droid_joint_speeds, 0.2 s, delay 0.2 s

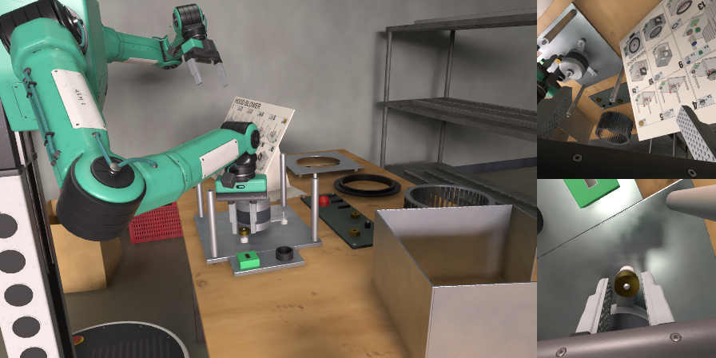R joints 21 54 -43 120 -128 93 157, 429 -298 44, 1 -1 -100, -95 30 -1, 31. L joints 78 50 -65 136 85 -80 38, 437 107 344, 22 -42 -88, 73 67 -14, 110. Torso joints 711. Base. Camera 251 -1157 439, 26 92 -30, 96 -28 -3

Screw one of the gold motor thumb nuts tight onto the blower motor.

[0.30, 0.11, -0.39, 0.00, 0.08, -0.15, -1.93, 0.71, 0.00, 0.00, 0.00, 0.00, 0.00, 0.00, 0.00, 0.00, 0.001, 0.000, 0.000, 0.00]
